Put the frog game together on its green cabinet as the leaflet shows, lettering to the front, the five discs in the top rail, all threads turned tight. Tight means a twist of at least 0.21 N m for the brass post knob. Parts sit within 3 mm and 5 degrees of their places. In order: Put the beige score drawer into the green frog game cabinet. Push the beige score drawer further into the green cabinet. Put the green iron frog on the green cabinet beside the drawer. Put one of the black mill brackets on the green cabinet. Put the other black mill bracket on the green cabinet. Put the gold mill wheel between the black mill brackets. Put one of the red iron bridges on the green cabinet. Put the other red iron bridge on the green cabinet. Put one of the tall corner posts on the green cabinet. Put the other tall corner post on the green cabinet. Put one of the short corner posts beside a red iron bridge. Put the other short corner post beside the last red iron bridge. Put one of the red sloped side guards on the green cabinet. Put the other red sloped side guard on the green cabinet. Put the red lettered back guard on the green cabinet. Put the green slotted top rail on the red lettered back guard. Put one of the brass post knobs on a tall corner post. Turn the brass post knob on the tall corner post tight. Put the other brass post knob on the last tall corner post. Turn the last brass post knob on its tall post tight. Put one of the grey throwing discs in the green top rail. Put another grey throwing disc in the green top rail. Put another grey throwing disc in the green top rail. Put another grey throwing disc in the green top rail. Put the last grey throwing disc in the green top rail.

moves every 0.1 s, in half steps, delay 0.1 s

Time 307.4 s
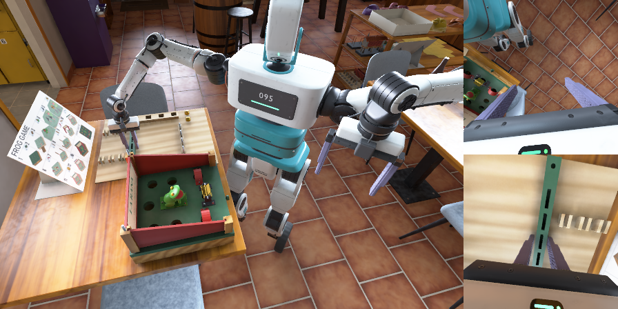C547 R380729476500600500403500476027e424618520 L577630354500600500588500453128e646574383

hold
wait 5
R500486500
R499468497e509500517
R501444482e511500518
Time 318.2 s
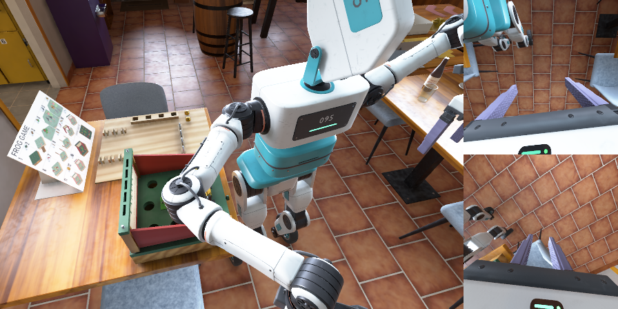C547 R538667275500600500457500410042e481615321 L662630383500600500592500538128e682574455

R500500500 B548500501
L498498503 B538500500
B526500500
B512500500
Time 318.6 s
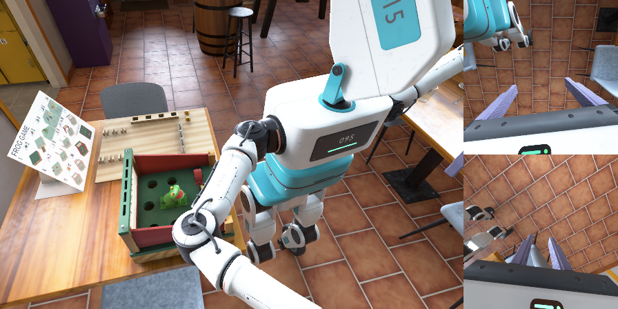C547 R545667258500600501457501410042e488615305 L669630367500600500592500538128e689573438

B502500497
B498500491
B499500482
R499502497 B500500473
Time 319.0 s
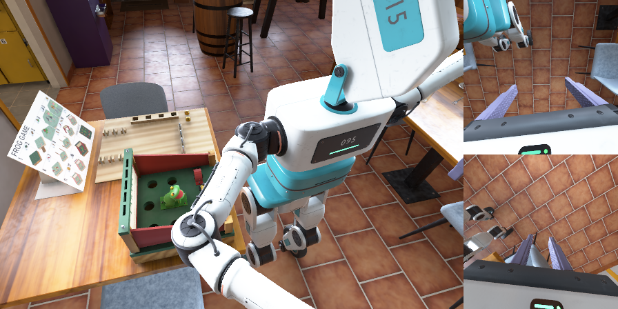C547 R541667259500600500454500411042e485615307 L667630364500600500593500536128e690573435

R497502498 B500500465
R497500501 L498500499 B500500458
B501500451
R500500500 B501500445
